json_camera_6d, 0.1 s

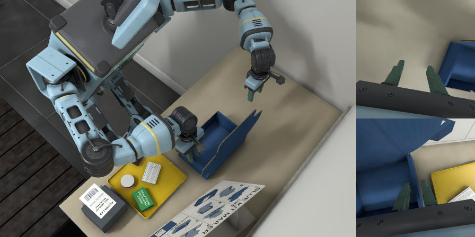R 60 143 1348, 19 67 71, -70 61 -38, 26. L 311 -99 1450, 4 56 83, -68 62 -39, 50. Base. Camera 1330, 3 -52 -86
{"right": {"position": [0.060, 0.143, 1.348], "rotation": [0.692, 0.421, -0.587, -0.695, 0.607, -0.384], "gripper": 0.026}, "left": {"position": [0.311, -0.099, 1.450], "rotation": [0.734, 0.545, -0.404, -0.678, 0.622, -0.393], "gripper": 0.050}, "base": [0.000, 0.000, 0.000]}

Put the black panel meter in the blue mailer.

{"right": {"position": [0.021, 0.130, 1.338], "rotation": [0.523, 0.554, -0.648, -0.841, 0.460, -0.285], "gripper": 0.049}, "left": {"position": [0.311, -0.099, 1.450], "rotation": [0.734, 0.545, -0.404, -0.678, 0.622, -0.392], "gripper": 0.050}, "base": [0.000, 0.000, 0.000]}
